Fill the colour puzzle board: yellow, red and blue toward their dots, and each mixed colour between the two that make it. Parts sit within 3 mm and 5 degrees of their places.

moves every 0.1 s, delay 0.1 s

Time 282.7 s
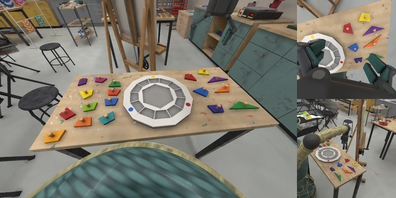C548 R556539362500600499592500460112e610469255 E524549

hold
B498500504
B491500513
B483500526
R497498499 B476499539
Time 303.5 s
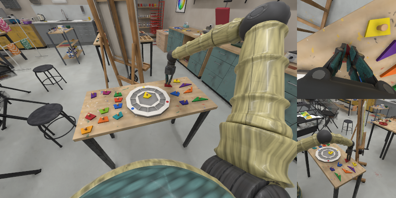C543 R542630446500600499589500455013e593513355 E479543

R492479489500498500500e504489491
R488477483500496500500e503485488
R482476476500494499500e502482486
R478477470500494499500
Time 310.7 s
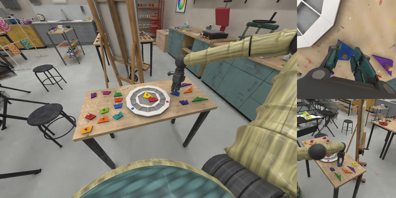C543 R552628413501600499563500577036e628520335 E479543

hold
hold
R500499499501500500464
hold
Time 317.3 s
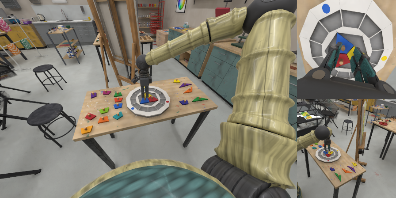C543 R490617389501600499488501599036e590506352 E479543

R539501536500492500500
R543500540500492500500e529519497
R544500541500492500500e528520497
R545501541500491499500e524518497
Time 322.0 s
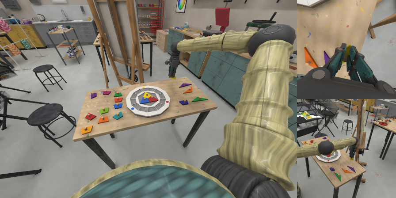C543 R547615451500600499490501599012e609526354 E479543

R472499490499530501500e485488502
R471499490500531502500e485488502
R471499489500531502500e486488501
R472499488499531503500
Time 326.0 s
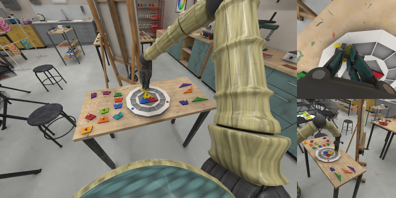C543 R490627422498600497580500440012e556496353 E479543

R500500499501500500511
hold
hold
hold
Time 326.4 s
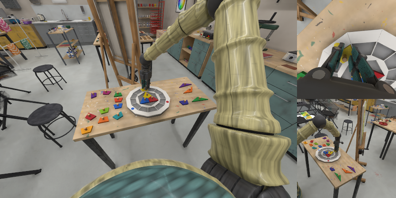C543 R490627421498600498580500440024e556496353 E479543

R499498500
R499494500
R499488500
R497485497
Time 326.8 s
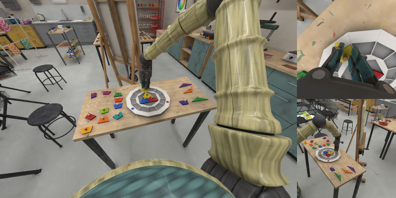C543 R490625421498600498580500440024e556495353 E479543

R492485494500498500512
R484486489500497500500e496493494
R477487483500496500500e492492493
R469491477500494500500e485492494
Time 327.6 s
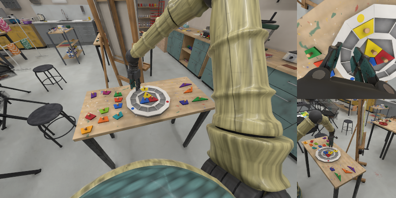C543 R468617405499600498588500453036e546488347 E479543

R453500465500491500500e470497495
R453500465500491500500e469498495
R453500466500491500500e469499494
R453500466500491501500e468500494
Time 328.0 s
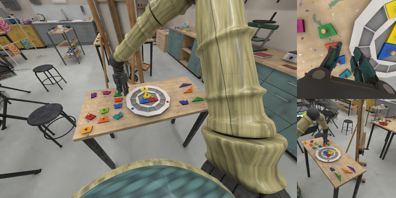C543 R447617390500600499594500466036e532486344 E479543

R453500465499491501500e468501493
R453499465500491500500e468502493
R453500465500491500500
R454503465500491501500
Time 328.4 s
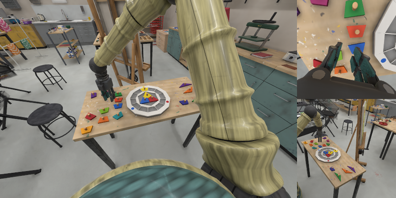C543 R426617374500600499598499480036e517487341 E479543

R454506465500491501500
R458508468500492500500e467509494
R463510473500493500500
R471511479500494501500
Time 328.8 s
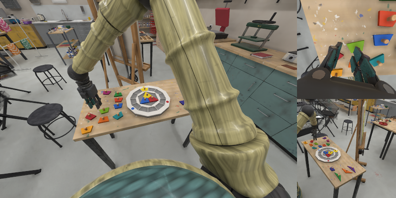C543 R407620360501600499600499493036e501489337 E479543

R479510484500495501500
R487507489
R493504495
hold
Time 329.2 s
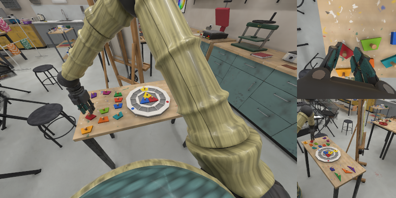C543 R399624353500600499600500498036e492493335 E479543

R500500499
R500500500500499500500
R500500500
hold
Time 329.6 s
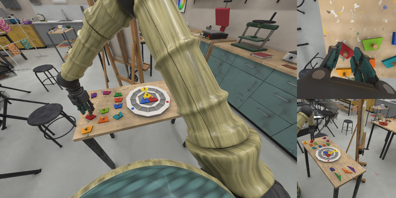C543 R398624353500600499600500499036e491493335 E479543

hold
R500499500
hold
hold
R501500500
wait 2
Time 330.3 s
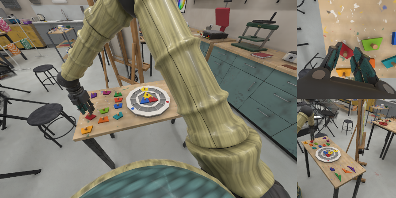C543 R398624353500600499600500499036e491493335 E479543

hold
R500507501e499505504
R500514501e496508505
R500515501e495507504
R500511500
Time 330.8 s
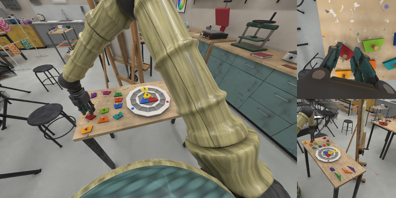C543 R398627354500600499600500499036e490495336 E479543

hold
R500501500
R500500500500500500464
hold
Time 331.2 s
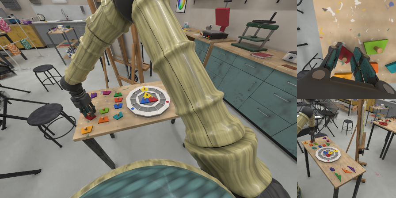C543 R399630354500600499600500499036e489496337 E479543

hold
hold
hold
hold
R503492500500501500500
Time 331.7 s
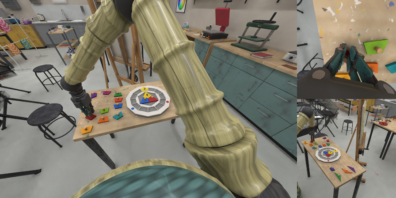C543 R398630354500600499600500499012e489496337 E479543

R507484501500502500500
R515479503500505500500
R524478506500508500500
R535476509500511500500e532478495
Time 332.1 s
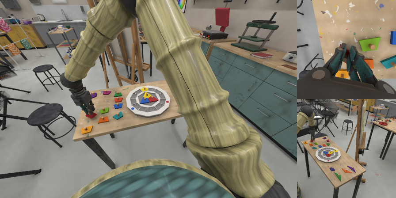C543 R402625354500600500600500495012e493492335 E479543

R544477511500513499500e537476493
R553483513500516499500e537476491
R558491513501518499500e536478489
R560496514501519498500e533480488
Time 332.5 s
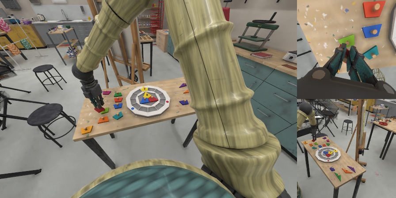C543 R421615359500600500597500475012e509481331 E479543

R560499514501519498500e529483488
R560499514501519497500e527484487
R560499514501519497500e524485486
R560499513502519497500e521486485
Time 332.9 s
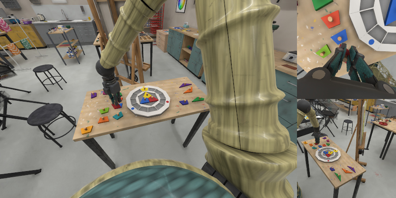C543 R447614365502600501586499448012e523473326 E479543

R560500513502519496500e519487485
R560500513501519496500e516489486
R559499514501518495500e514491487
R559499514501519495500e512492489
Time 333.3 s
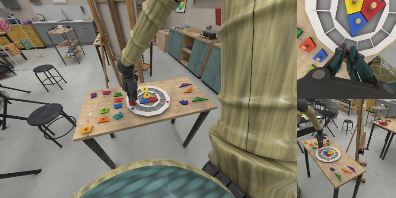C543 R474614371506600502567497426012e533467320 E479543

R559500514501519494500e509493491
R559499514501519494500e507495492
R557500513501518494500e505497494
R554502513500517494500e502500499
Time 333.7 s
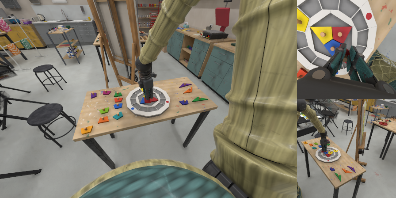C543 R500614377513599500542494410012e540465317 E479543

R549505512500516494500e499502504
R539508510500513494500e497504508
R531510508500510495500e495506509
R521511506500507497500e493506509
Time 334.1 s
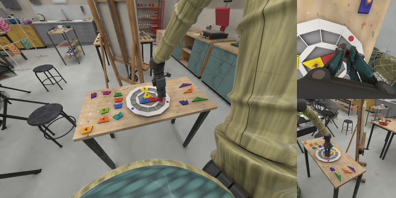C543 R521616382520598496519492402012e542465318 E479543

R512510503500504498500e494505508
R505507501
R501504500
R500502500
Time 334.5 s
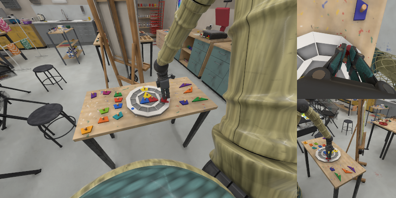C543 R528620384523597494512491401012e540467321 E479543

hold
hold
hold
R498503500499501501500
R497507500
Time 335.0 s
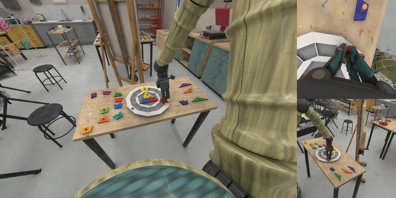C543 R528621384523597494512491401012e540468322 E479543

R497508501
R495505501
R495502500501500501500
R496502501501500502500
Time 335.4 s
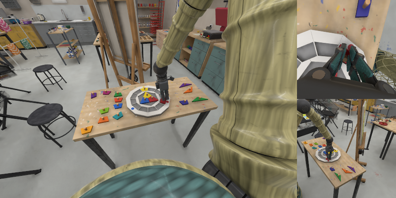C543 R526624384522597493511490401012e539469324 E479543

R498502501501500504500
R500502500502500507500
R502502499503500509500
R502503499503500511500
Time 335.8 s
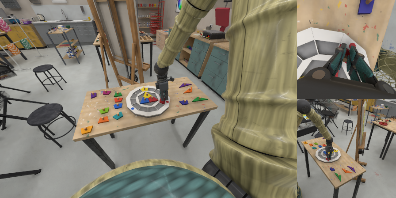C543 R525625384516599495512493401012e544469325 E479543

R503503499503500511500
R503503499503500510500
R502502500501500506500
hold
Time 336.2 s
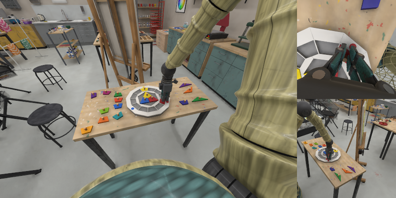C543 R526626384500600499512499401012e559470324 E479543

hold
R499500500500500499511
hold
hold
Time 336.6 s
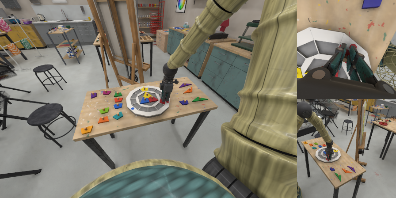C543 R527627384499600499512499401013e561470325 E479543

hold
R500499499
R498494499
R494488499e504496492
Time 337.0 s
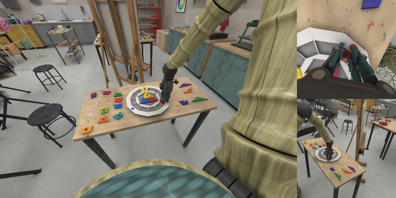C543 R527626384499600499512499401024e561470325 E479543

R485485498
R477485497500500500512
R467486497
R459487495e478495496
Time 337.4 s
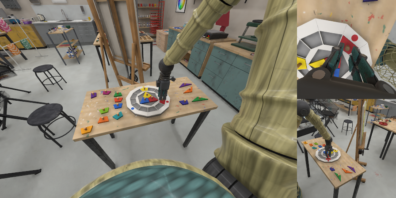C543 R519620383499600499512499401031e559468321 E479543

R451492494e472497500
R445497494e465500502
R443500493e462502503
R443501493500500501500e462503503
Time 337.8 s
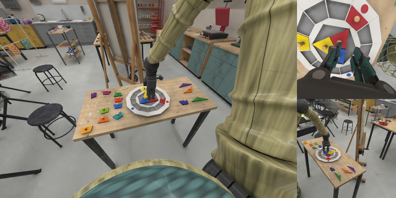C543 R497617381500600499512499401036e546466320 E479543

R443500493e463504502
R443501493e463506502
R443503493e462508502
R444506494e461510503
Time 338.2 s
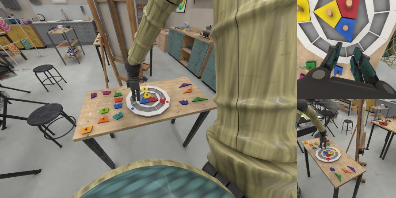C543 R472617378500600500512500401036e527468321 E479543

R449508494e463512503
R455510495e468512503
R465510496e474511504
R474510497500500500500e480510504
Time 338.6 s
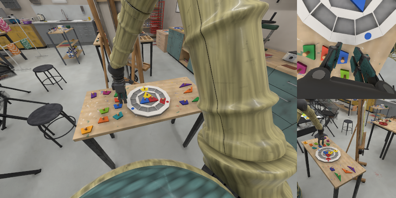C543 R450621375500600499512500401036e511473321 E479543

R484507498e488507503
R492504499
R497501500
hold
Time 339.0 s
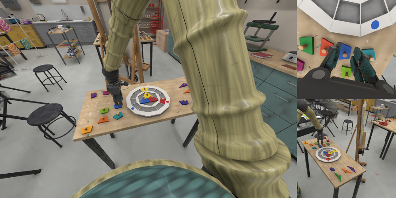C543 R444624374500600499512499401036e504476322 E479543

hold
hold
R500507500
R499514500
R499515500
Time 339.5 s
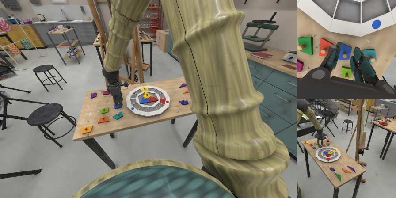C543 R444626374500600499512499401036e503477323 E479543

R500511500
hold
R500501500
R500500500501500500464
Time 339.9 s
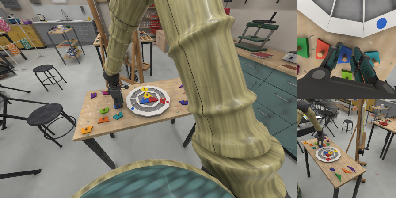C543 R444630374500600499512499401036e501479325 E479543

R500500500
R500499500500500500500
hold
hold
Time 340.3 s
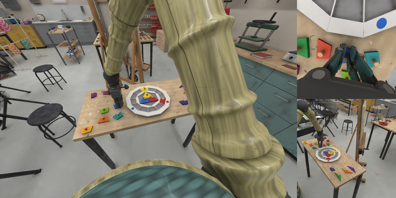C543 R444630374500600500512500401013e501479324 E479543

hold
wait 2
R500493500500499500500
R501485500500497500500
R504479500500492500500e519491498
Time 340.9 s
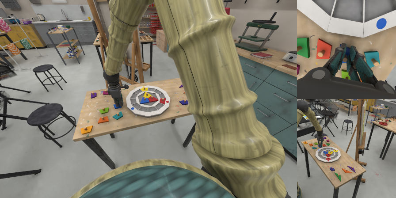C543 R444629374500600500513500401013e501478324 E479543

R507478500500488500500e525490500
R510477501500483500500
R512478500500478500500
R513484500500473500500
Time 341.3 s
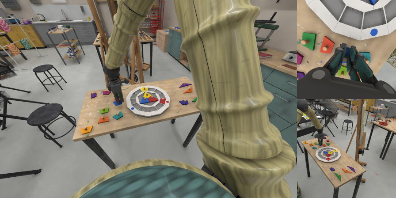C543 R447619375499600500531500405013e511474323 E479543

R514491501501470501500e536500513
R515497501501470501500e537503516
R515499500501470501500e536505516
R514500500501469502500e536507516
